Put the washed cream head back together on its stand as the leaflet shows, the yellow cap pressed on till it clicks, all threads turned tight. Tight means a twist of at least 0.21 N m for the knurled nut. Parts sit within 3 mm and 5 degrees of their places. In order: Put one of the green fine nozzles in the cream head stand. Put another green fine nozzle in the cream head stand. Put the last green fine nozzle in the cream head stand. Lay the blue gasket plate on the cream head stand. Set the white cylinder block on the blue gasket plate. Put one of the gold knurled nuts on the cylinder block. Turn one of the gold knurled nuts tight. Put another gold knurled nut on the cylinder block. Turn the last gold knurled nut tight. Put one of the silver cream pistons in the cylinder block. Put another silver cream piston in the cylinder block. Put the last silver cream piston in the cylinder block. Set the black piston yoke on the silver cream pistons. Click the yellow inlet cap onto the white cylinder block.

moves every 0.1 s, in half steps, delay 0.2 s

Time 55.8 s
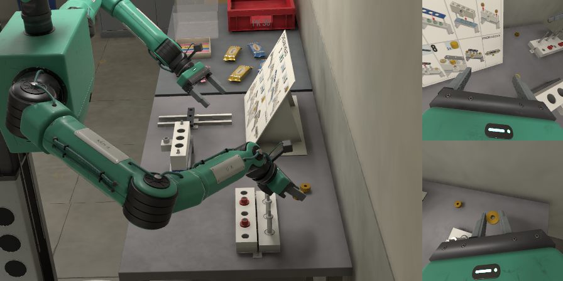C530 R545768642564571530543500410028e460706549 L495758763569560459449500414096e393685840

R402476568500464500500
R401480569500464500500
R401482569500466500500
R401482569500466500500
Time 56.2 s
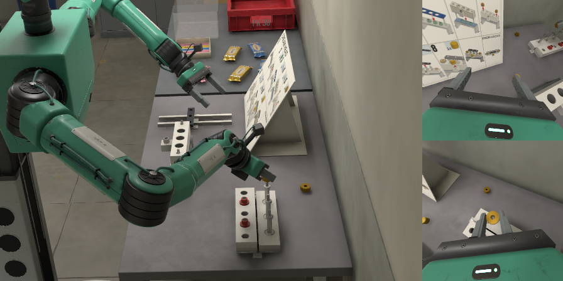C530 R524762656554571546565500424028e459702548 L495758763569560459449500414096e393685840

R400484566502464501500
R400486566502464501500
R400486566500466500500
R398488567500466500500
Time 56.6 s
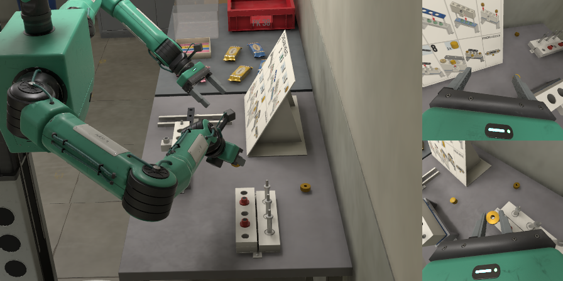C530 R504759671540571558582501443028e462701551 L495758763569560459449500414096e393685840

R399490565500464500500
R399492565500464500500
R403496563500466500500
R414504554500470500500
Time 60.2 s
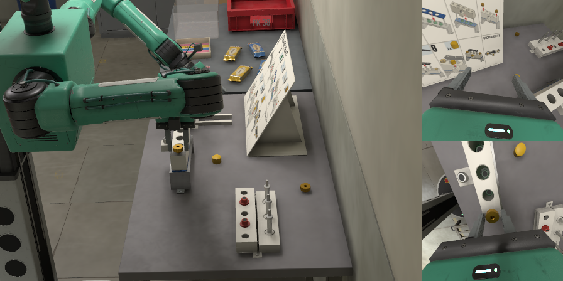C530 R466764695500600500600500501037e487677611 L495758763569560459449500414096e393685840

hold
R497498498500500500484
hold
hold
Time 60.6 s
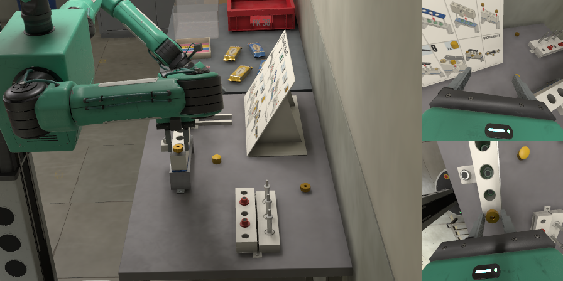C530 R466765695500600500600500503033e487677611 L495758763569560459449500414096e393685840

hold
R500498497500508500500
R500498497500546500490
R500498497500586500500
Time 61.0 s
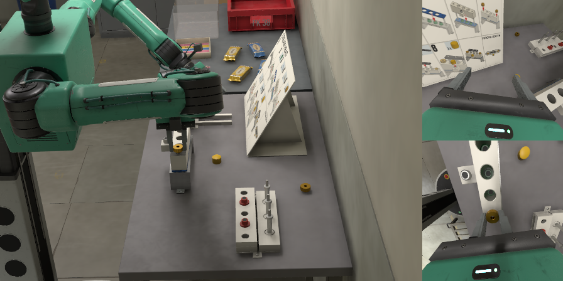C530 R466765695499600500600501501028e487677611 L495758763569560459449500414096e393685840

R500498497500608500500
R498498496501612498500e500504500
R498498496501612498500
R497498498500612500500
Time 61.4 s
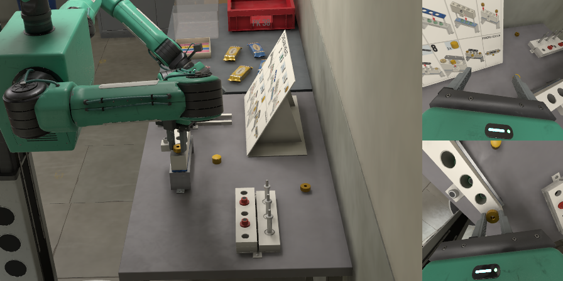C530 R466765695500600500577500436028e487679610 L495758763569560459449500414096e393685840

R497498498500610500500e500510500
R497498498500610500500
R497498498500610500500
R497498498500612500500e500510500
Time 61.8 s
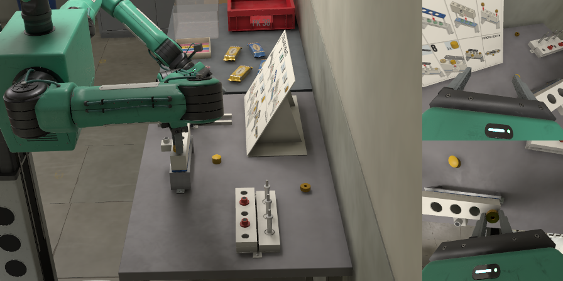C530 R466765695500600500506500400028e487681609 L495758763569560459449500414096e393686840

R497498498500610500500
R497498498500612500500
R497498498500610500500e501512498
R497498498500610500500
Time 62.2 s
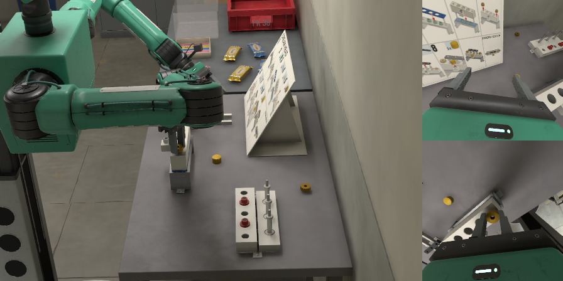C530 R466765695500600500431500427028e487683609 L495758763569560459449500414096e393686840

R497498498500610500500e503508500
R497498498500612500500
R498498499500612500500
R498498499501612498500e500514497
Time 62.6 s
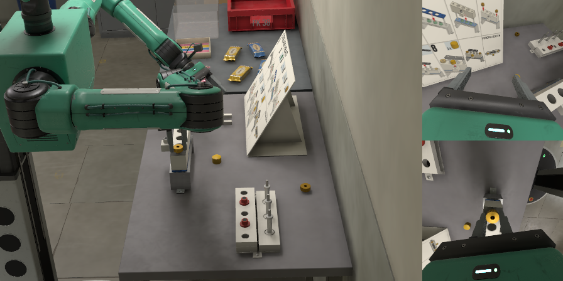C530 R466765695499600500400499499028e487685608 L495758763569560459449500414096e393686840

R498498499501610498500
R498500499500610500500e500514497
R498500499500610500500
R498500499500612500500
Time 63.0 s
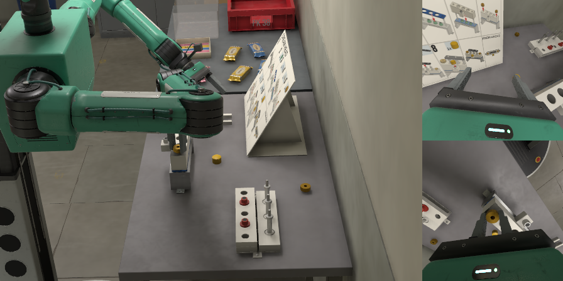C530 R466765695499600500431500572028e487689607 L495758763569560459449500414096e393685840

R498500499500612500500e500514497
R498500499500612500500
R498500499500612500500
R498500499500610500500
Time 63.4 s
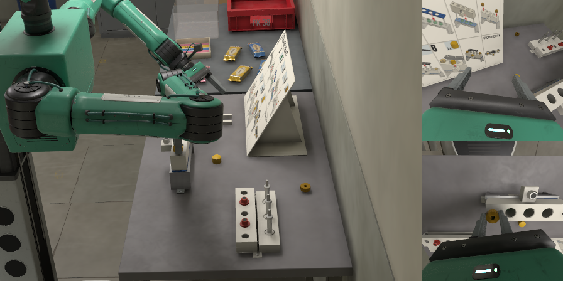C530 R465765695499600500506500600028e487692607 L495758763569560459449500414096e393686840

R498500499500610500500e498516499
R498500499500604500500
R498500499500566500500
R498500499500526500500
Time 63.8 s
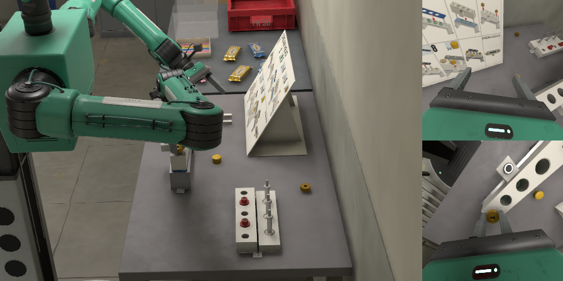C530 R466765695499600500569501573028e487695606 L495758763569560459449500414096e393685840

hold
hold
R498500499500498500510
R498500499500498500509
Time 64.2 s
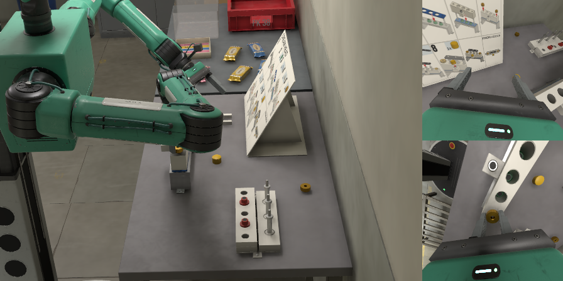C530 R466765695499600500582501557028e486696606 L495758763569560459449500414096e393685840

hold
hold
R497496498500492500500
R497496498500458500500
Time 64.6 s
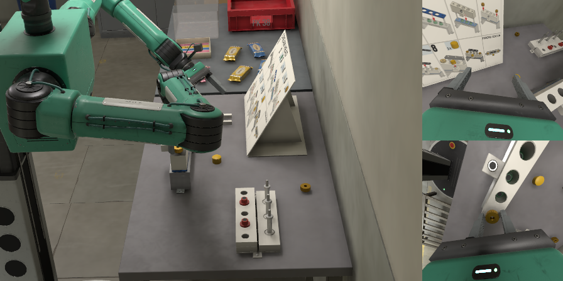C530 R466765695499600500582501557037e486697606 L495758763569560459449500414096e393685840

R498498499500418500500e503480502
R498500499501398498500
R497500498500396500500
R497498498500396500500
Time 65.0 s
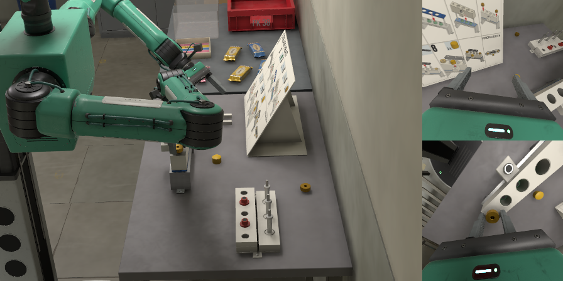C530 R466765695500600500544500590037e487693606 L495758763569560459449500414096e393685840

R500498497500394500500e502480504
R498498496500394500500
R497498498500394500500
R498498499500396500500
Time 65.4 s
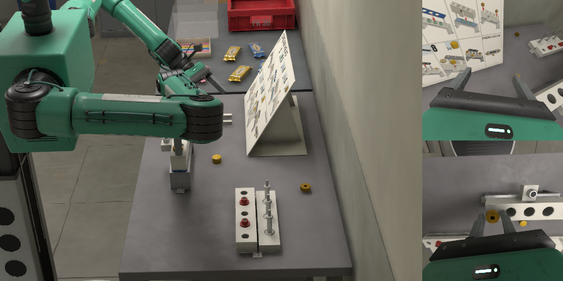C530 R466765695500600500469500595037e487690607 L495758763569560459449500414096e393686840

R498500499500396500500e501486506
R498498499500396500500
R497498498500396500500
R498498496500394500500e501486506
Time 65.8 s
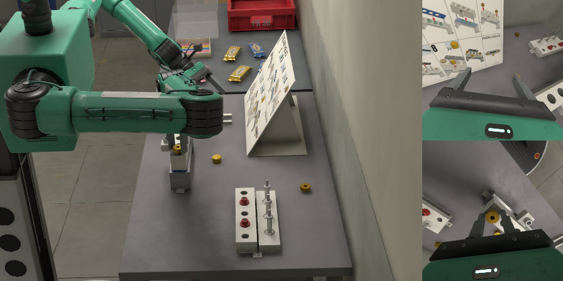C530 R466765695499600500412500547037e487687608 L495758763569560459449500414096e393685840

R500498497500394500500
R498498499500394500500
R498498499500394500500e501488506
R498498499501394498500
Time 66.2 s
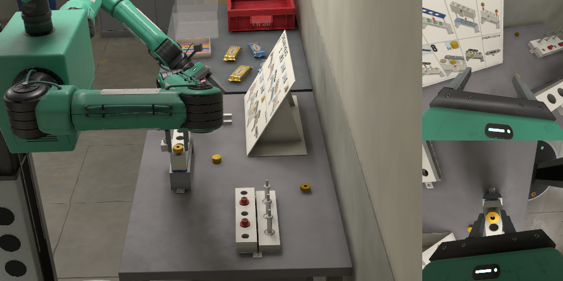C530 R466765695499600500404499472037e487685608 L495758763569560459449500414096e393686840

R497498498501396498500
R497500498500396500500
R498498499500396500500e500486507
R498498499500394500500
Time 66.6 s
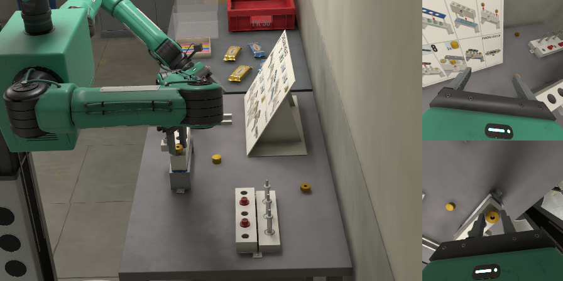C530 R465765695500600500451500413037e487683609 L495758763569560459449500414096e393685840

R497498498500394500500
R497498498500394500500
R500500497500396500500
R500500497501394498500e499490504
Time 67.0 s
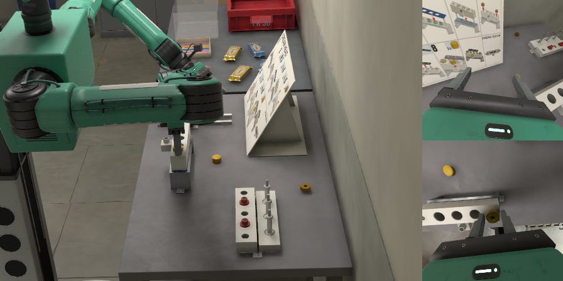C530 R465765695499600500526500403037e487680610 L495758763569560459449500414096e393685840

R498498499501394498500
R497496498500394500500
R498498499500402500500
R498498499500440500500
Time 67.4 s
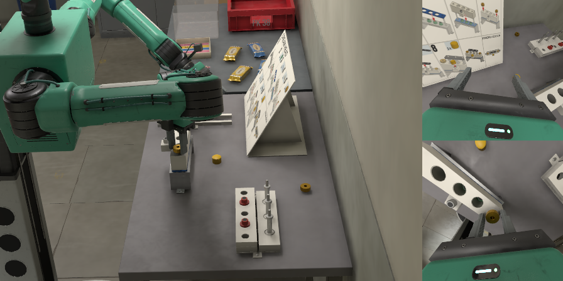C530 R465765695500600500586500449037e487679610 L495758763569560459449500414096e393686840

R498498499500478500500
hold
hold
R497500498500500500485
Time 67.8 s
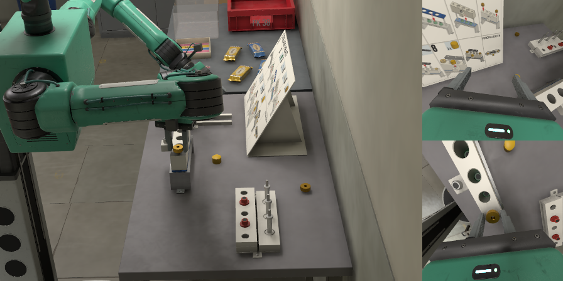C530 R466765695500600500597500474037e487679610 L495758763569560459449500414096e393686840

hold
hold
hold
R498498496500508500500
R498498496500544500490e500498500
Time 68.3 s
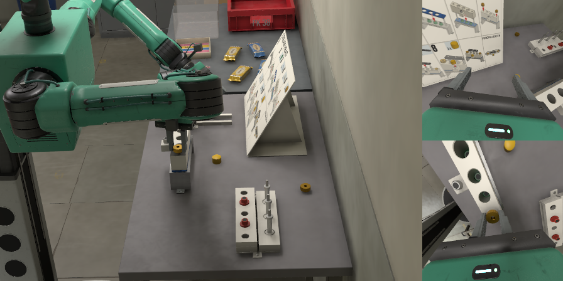C530 R466765695500600500597500474028e487679610 L495758763569560459449500414096e393686840

R498500496500582500500
R498500496500602500500
R498500496500606500500e500510500
R497500498500606500500
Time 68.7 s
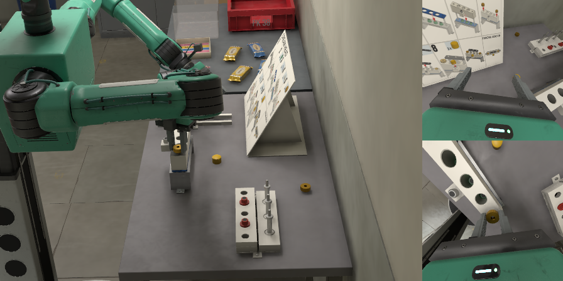C530 R466765695500600500579500439028e487679610 L495758763569560459449500414096e393685840

R497500498500606500500
R497500498500606500500e501506498
R497500498500606500500
R497500498500606500500
